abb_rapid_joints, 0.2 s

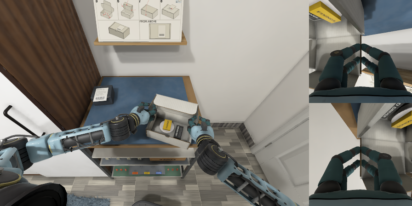R joints 21 39 -60 124 -21 -66 -25, 499 -86 150, 89 13 -43, -17 98 -5, 0, tips 19 -5 130, 19 7 130, -19 6 131, -19 -6 130. L joints 23 54 -56 123 -8 -44 -28, 521 132 151, 85 -30 -43, 35 94 5, 0, tips 18 7 130, 19 -5 130, -19 -5 131, -19 7 130. Torso joints 749. Base. Head 14 48. Camera 129 19 648, 65 16 -74, 24 -97 0
T_ROB_R: MoveAbsJ [20.8,38.7,-60.2,123.8,-20.6,-65.7,-25.2], vmax, fine, tool0;
T_ROB_R: g_MoveTo 0.0;
T_ROB_R: Set_thumb [18.8,-5.3,129.9];
T_ROB_R: Set_index [18.6,6.7,130.1];
T_ROB_R: Set_middle [-18.6,6.2,130.6];
T_ROB_R: Set_ring [-18.6,-5.9,130.1];
T_ROB_L: MoveAbsJ [22.8,54.1,-56.2,123.1,-8.0,-44.0,-27.7], vmax, fine, tool0;
T_ROB_L: g_MoveTo 0.0;
T_ROB_L: Set_thumb [18.5,6.6,130.0];
T_ROB_L: Set_index [18.6,-5.5,130.1];
T_ROB_L: Set_middle [-18.6,-5.3,131.1];
T_ROB_L: Set_ring [-18.6,6.8,130.3];
Set_torso [749.3];
Set_base [0.0,0.0,0.0];
Set_head [13.9,48.0];

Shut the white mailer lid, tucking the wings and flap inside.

T_ROB_R: MoveAbsJ [22.0,29.2,-59.9,117.4,-25.0,-73.2,-22.9], vmax, fine, tool0;
T_ROB_R: Set_thumb [18.7,21.1,111.8];
T_ROB_R: Set_index [18.6,-32.0,98.4];
T_ROB_R: Set_middle [-18.6,-32.7,97.3];
T_ROB_R: Set_ring [-18.6,31.4,97.9];
T_ROB_L: MoveAbsJ [22.7,46.1,-55.2,120.3,-12.2,-53.4,-24.9], vmax, fine, tool0;
T_ROB_L: g_MoveTo 0.3;
T_ROB_L: Set_thumb [18.5,-20.9,111.1];
T_ROB_L: Set_index [18.6,31.1,99.4];
T_ROB_L: Set_middle [-18.6,35.6,95.7];
T_ROB_L: Set_ring [-18.6,-31.6,97.3];
